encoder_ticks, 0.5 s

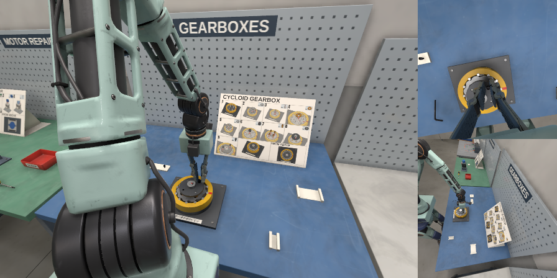R joints -29 27 -26 129 24 29 -21, 397 42 101, 0 0 -100, 9 -100 0, 14. Torso joints 442. Base. Camera -72 -148 584, 80 25 -54, 28 -96 -3
1715,2358,1755,3512,2325,2373,1809,14,442,0,0,2048

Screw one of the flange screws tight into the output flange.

1666,2371,1693,3514,2384,2385,2015,0,442,0,0,2048
